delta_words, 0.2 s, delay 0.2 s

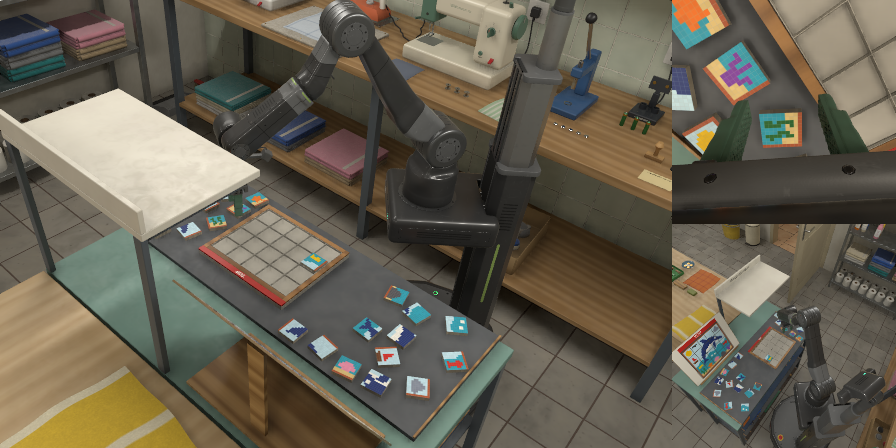R -204 1005 1292, 1 100 0, 36 0 -93, 56. Base. Camera 1081, 4 63 77, 100 -6 0

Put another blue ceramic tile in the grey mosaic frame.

R left 73 down 12 away 56 ccw 21 B500500500
